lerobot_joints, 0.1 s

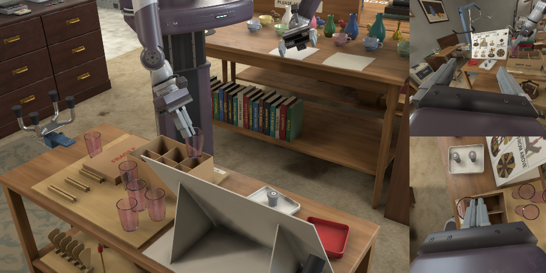R joints 10 32 63 60 93 18 53, 537 -203 190, 45 23 -86, 46 -89 0, 5. L joints 61 57 34 114 -93 -84 134, 349 252 303, 83 -56 -7, -54 -76 -37, 94. Torso joints 887. Base. Camera 1592 -537 796, -82 30 -49, 37 93 -5
{"right_j1.pos": 10.2, "right_j2.pos": 31.9, "right_j3.pos": 63.5, "right_j4.pos": 60.4, "right_j5.pos": 92.8, "right_j6.pos": 18.1, "right_j7.pos": 53.4, "right_grip.pos": 5, "left_j1.pos": 61.1, "left_j2.pos": 56.7, "left_j3.pos": 33.7, "left_j4.pos": 113.6, "left_j5.pos": -93.0, "left_j6.pos": -84.3, "left_j7.pos": 134.1, "left_grip.pos": 100, "t1.pos": 886.7, "forward.pos": 0.0, "left.pos": 0.0, "turn_left.pos": 0.0}

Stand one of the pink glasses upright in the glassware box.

{"right_j1.pos": 10.4, "right_j2.pos": 37.0, "right_j3.pos": 65.9, "right_j4.pos": 53.8, "right_j5.pos": 95.8, "right_j6.pos": 18.7, "right_j7.pos": 50.8, "right_grip.pos": 3, "left_j1.pos": 61.1, "left_j2.pos": 56.7, "left_j3.pos": 33.7, "left_j4.pos": 113.6, "left_j5.pos": -92.9, "left_j6.pos": -84.3, "left_j7.pos": 134.1, "left_grip.pos": 100, "t1.pos": 886.6, "forward.pos": 0.0, "left.pos": 0.0, "turn_left.pos": 0.0}
